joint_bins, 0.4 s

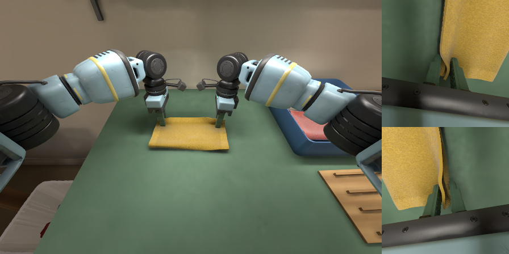R joints 117 19 -83 69 91 -94 -35, 598 -104 20, -13 8 -99, 99 -9 -14, 17. L joints 120 17 -89 64 96 -93 -47, 607 106 21, -15 -5 -99, -99 7 14, 17. Torso joints 315. Base. Head 0 48. Camera 221 0 414, 67 0 -74, 0 -100 0

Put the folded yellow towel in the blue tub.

128 129 128 132 128 127 131 13 128 130 129 133 128 127 130 25 128 128 128 128 128 128
